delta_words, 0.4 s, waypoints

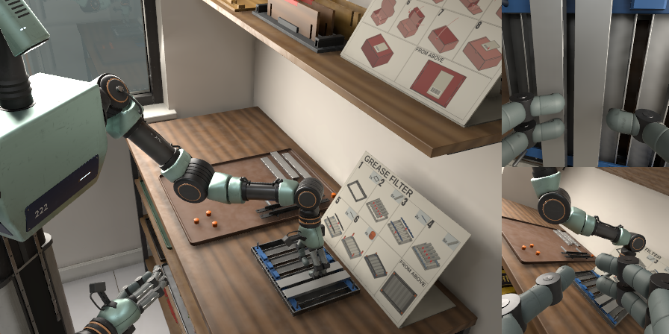R -188 720 702, 42 1 91, 77 -53 -35, 18, tips 0 -18 146, 12 17 147, -12 17 147. L 189 935 946, 9 98 -20, -39 21 90, 33, tips 0 25 129, 12 -24 131, -12 -24 130. Base. Camera 974, 1 53 85, 100 -2 0

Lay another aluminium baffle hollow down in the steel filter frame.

R right 0 tipaway 0t500501500i500500500m500500500 L right 14 up 49 away 83 tipnear 1 ccw 15 tipright 2t500500500i500501500m500500500 B500500500
